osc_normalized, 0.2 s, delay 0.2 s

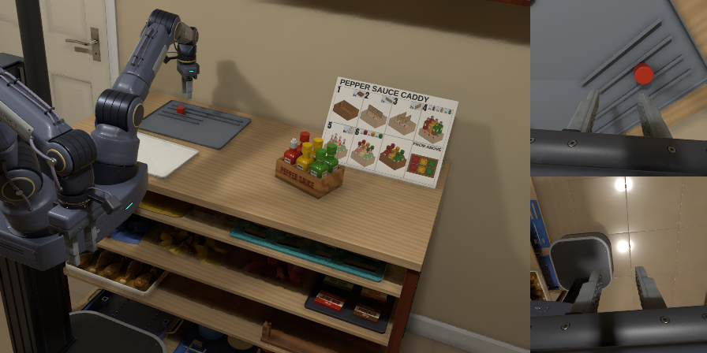R 349 -330 242, 0 0 -100, 0 -100 0, 40. L -47 772 109, 0 -1 -100, -73 68 -1, 46. Base. Camera 984 -1031 962, -30 81 -50, 92 39 7

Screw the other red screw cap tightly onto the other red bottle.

[-0.002, 0.000, 0.001, 0.000, 0.000, 0.000, 0.27, -0.066, 0.012, -0.121, -0.001, 0.002, 0.120, 0.16, 0.000, 0.000, 0.000]
